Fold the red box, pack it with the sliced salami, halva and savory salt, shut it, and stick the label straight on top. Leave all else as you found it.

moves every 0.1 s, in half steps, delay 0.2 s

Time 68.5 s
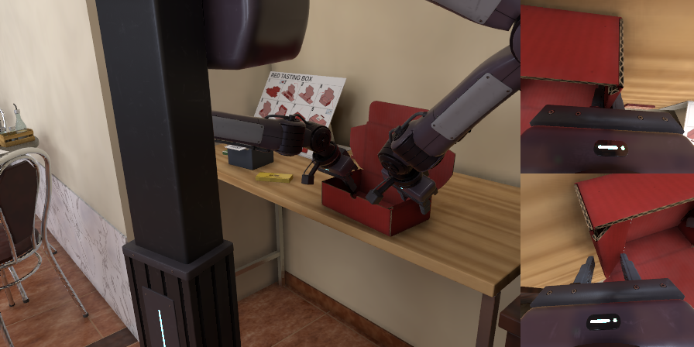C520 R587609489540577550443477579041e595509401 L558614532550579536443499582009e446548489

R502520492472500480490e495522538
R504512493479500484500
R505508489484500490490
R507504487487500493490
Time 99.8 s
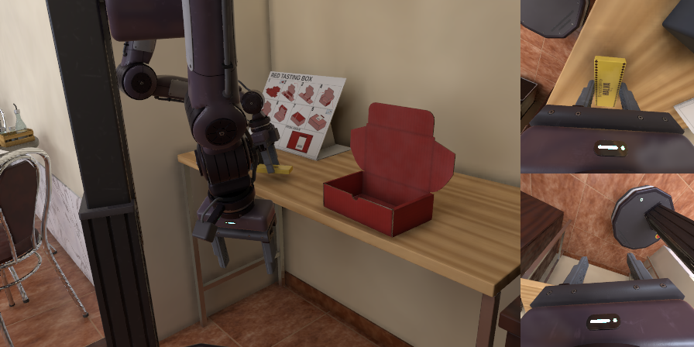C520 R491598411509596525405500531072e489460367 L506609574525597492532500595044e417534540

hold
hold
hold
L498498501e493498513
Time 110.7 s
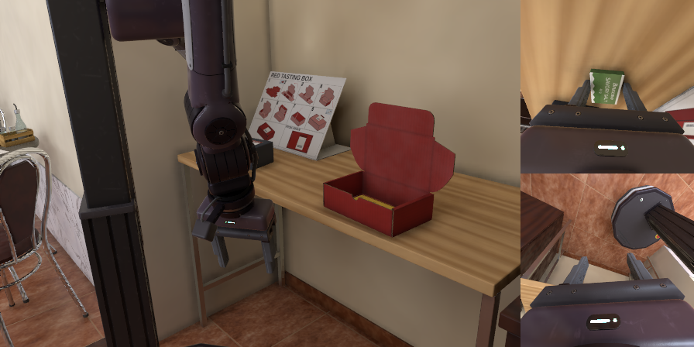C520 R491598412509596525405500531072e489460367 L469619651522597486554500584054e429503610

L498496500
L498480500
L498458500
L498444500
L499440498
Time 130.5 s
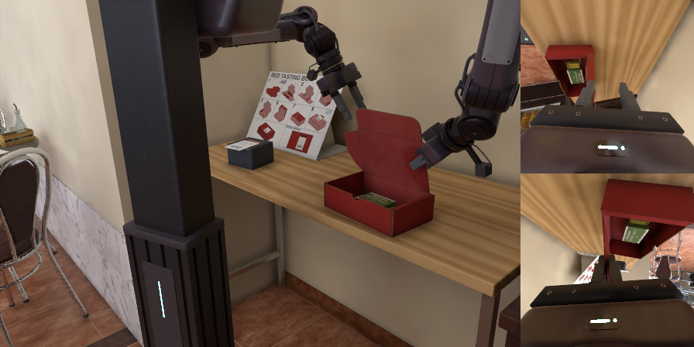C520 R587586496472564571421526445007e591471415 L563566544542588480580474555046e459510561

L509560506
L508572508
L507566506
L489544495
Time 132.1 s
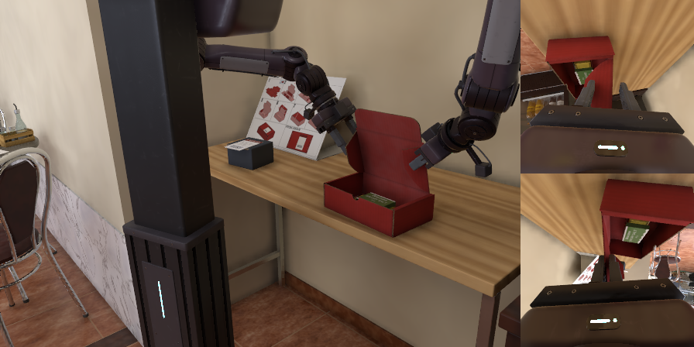C520 R587586496471564571421526445007e591471415 L561585530551578463580474555046e452520553

L513504483481506487460
L511504488484504490460
L510504494490502491460
L508502500495502495466
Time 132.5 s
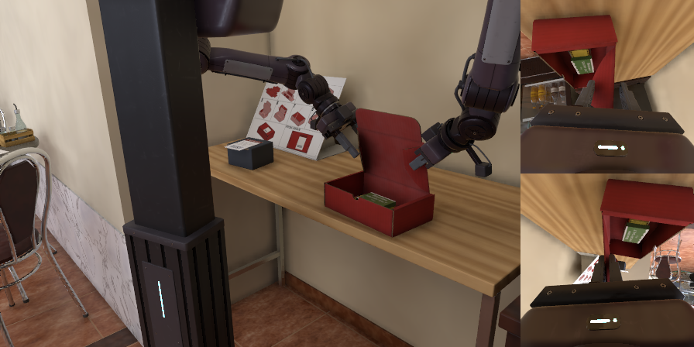C520 R587586496472564571420526445007e591471415 L565586526555567450580475554034e455520551

R496504499498500500529 L502504500
hold
hold
L498506500
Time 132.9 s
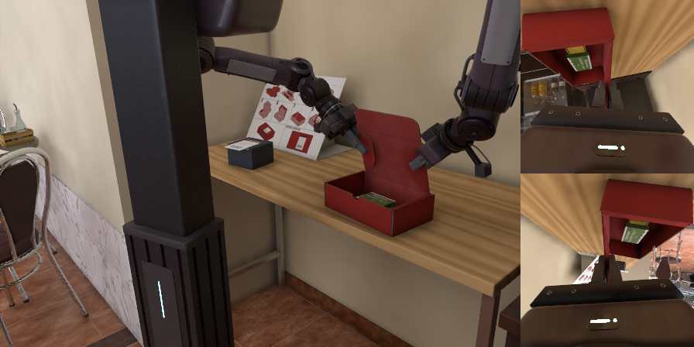C520 R587586496472564571421526445007e591471415 L567586526556565448580474553007e457519551

hold
hold
hold
hold
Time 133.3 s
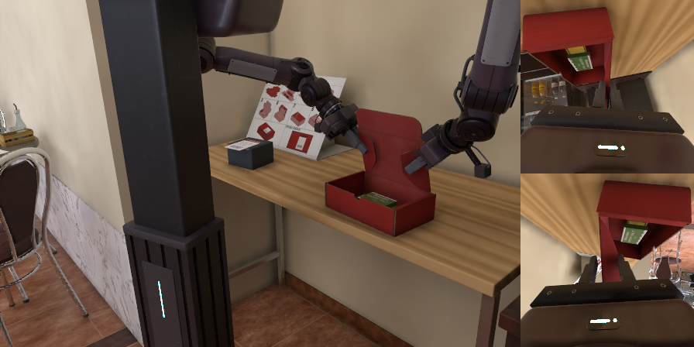C520 R587587496472565571420526445036e591472415 L567586526556564448580474554006e458519551

hold
R497498497
R495500497
R493500496
R494498492498502500500
R504488476488504491500
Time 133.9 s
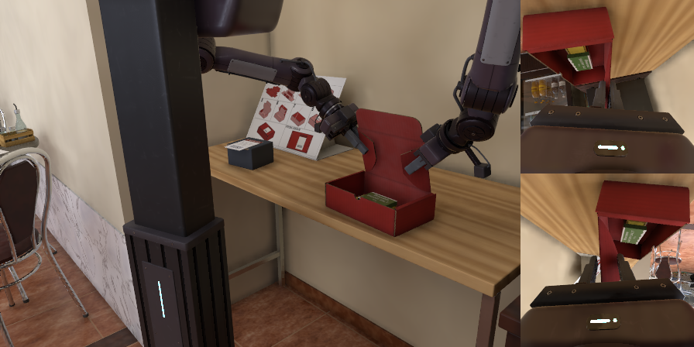C520 R586587495472565571420526445036e591471415 L567586526556564448580474554006e457519551

R514478460477508484500
R521472452472510480500 L494506499
R518468453472508480500
R510442468479508486500e479432476
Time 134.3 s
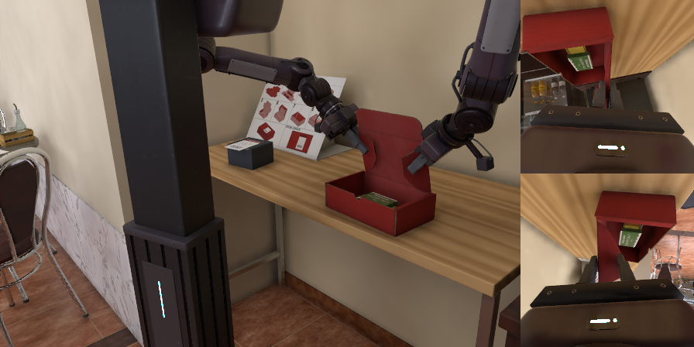C520 R588584489481575564420526446036e590461412 L567586526556564448580474554006e457519551

R506416485487508493500e471424474
R520414509491506496500
R533426531490506498522
R531440557491508496500
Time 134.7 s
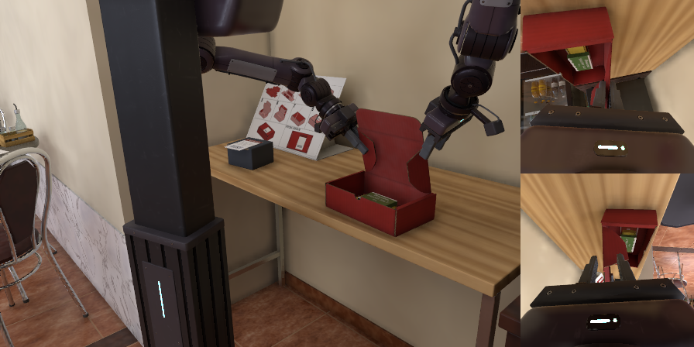C520 R592570484492584553419526447036e585445407 L567586526556564448580474554006e457519551

R512456573491508496540
R481476582491506496540
R454492583491506496538
R442498582491508496500
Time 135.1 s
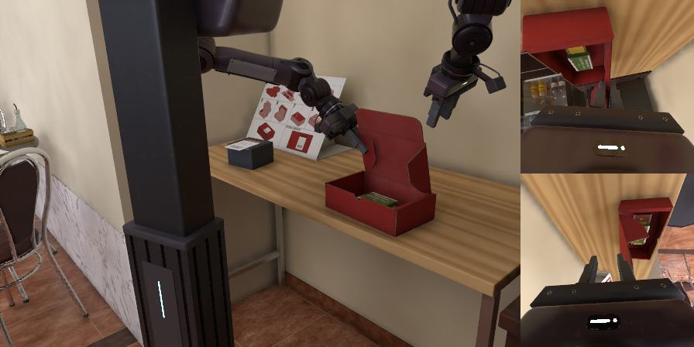C520 R597558497497588547417524450049e587449408 L567586526556564448580474554006e457519551

R446498575493506496500
R466498545497504497500
R488500514499502498500
R496498499
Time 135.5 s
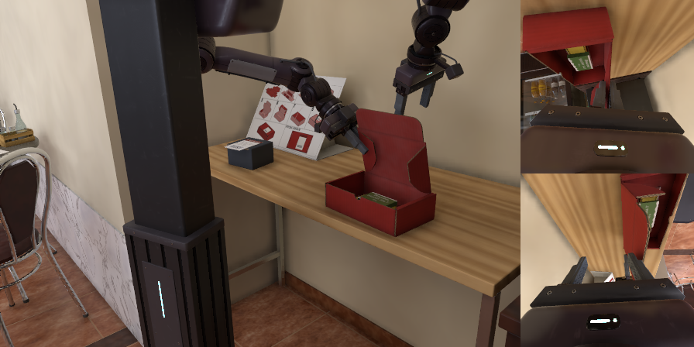C520 R586558514502591542415524452079e593465416 L567586526556564448580474554006e457519551

hold
hold
R498500500
hold
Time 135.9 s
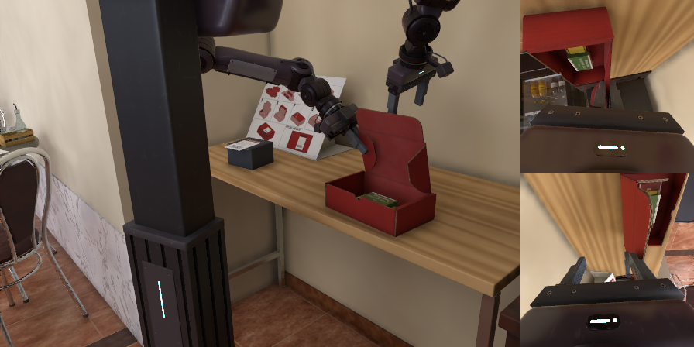C520 R585558514503591542415524453080e593466416 L567586526556564448580474554006e457519551

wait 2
R488508491494496509500
R480516482487492517500
R477516484
R476516481497498503500
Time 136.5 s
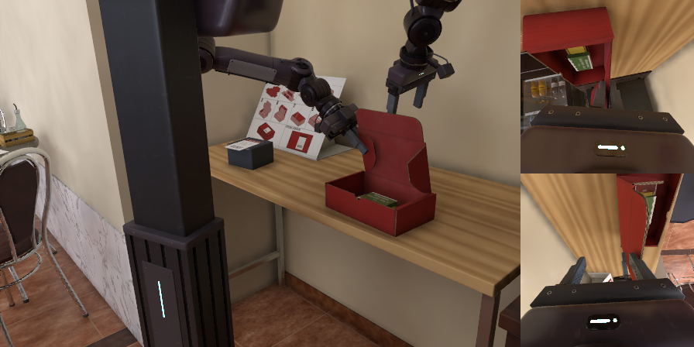C520 R584560513496592538415517449080e593467418 L567586526556564448580474554006e457519551

R474522481
R478526482
R478534482 L500504502501496496500
R478540482 L498506501504496491500
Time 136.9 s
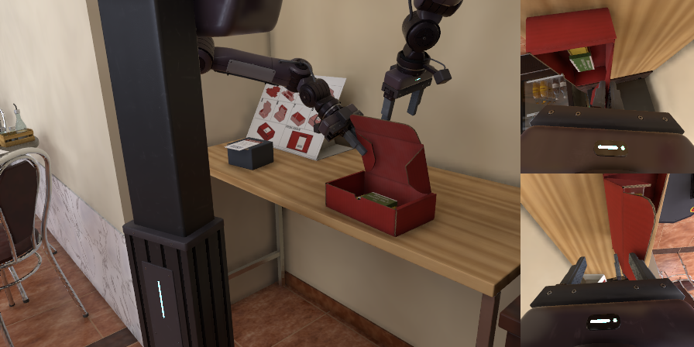C520 R579563510493593537415514449079e593467417 L566586525556565448581473553007e457519551

R476546481 L492508498510496484500
R472550479 L487512495516496479500
R474550479 L484514492517496475500
R478550482 L485516492517498475500
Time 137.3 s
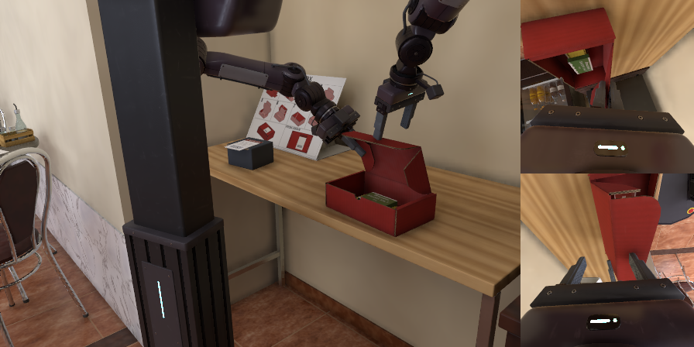C520 R574571506493593537415514449080e593469417 L565587524564561453576459551007e448523549

R483548485 L485516494516498477500
R488548489 L487516495516498477500
R490546491 L489518495517498475500
R491538494 L487516493514498477500
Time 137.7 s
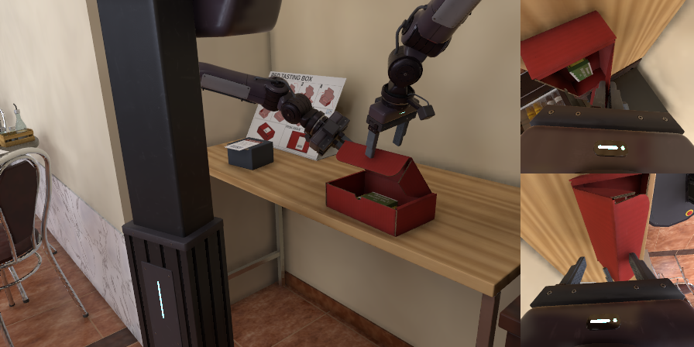C520 R570581503493593536415513448080e593474418 L562590523576553462565438543007e438527546

R493524496 L487510493507500487500
L491504496500500498500
hold
hold
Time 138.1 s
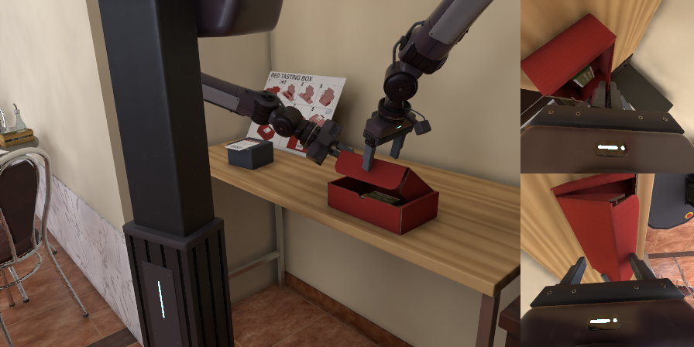C520 R568586502493593536416513448081e592477419 L561592522582546467557427538007e434529544

R505516505500496498500 L491504496499500498500
R508530508500492498500 L489510493504500491500
R507534506503494497500 L489514493510500486500
R503534503503498497500 L487516493511502482500
R502530500 L487518493511502482500
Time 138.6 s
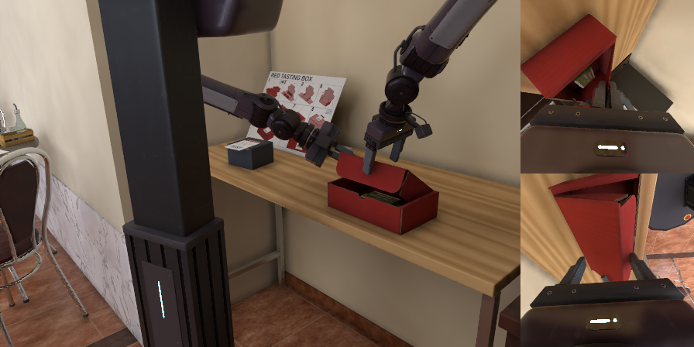C520 R569590503491593535417513445081e592480420 L560593522585543469552422535007e433530542

R502526500 L487518493510502484500
R500524500 L487518493510500486500
R500522500501500496519 L489518493509500488500
R498514500 L489514493505502495500
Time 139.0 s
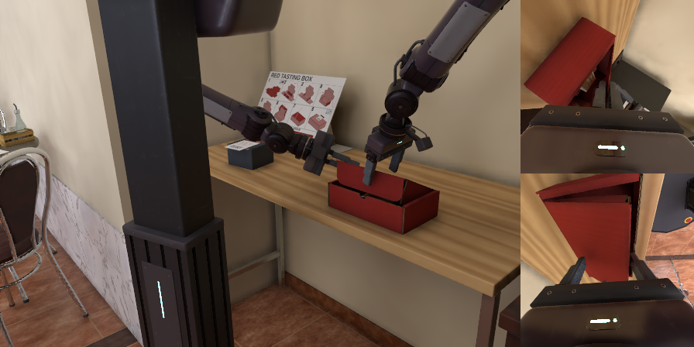C520 R569596503491593536418513444081e591484421 L559596521591532473539411526006e432531538

R498506500
R495504497500502498500 L491506496497502503500
R491502494 L493506496497502503514
R491500496
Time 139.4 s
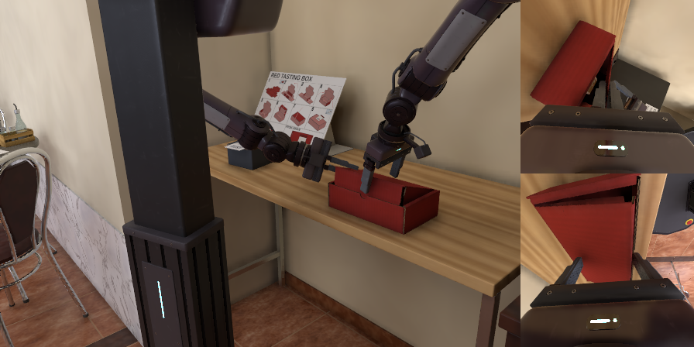C520 R569599503492593536418514444100e591486421 L559598521593528475534408521006e432532537

R491502496
hold
hold
hold
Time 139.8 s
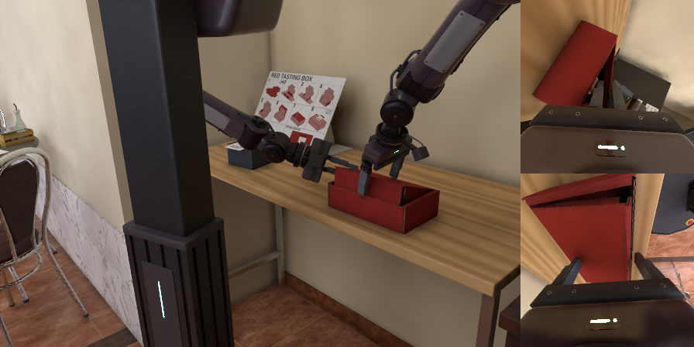C520 R567600502492593536418515445101e591486421 L558598520592529474535409521020e432532537

L494500499498500500500
L479496503
L461492509
L451488512
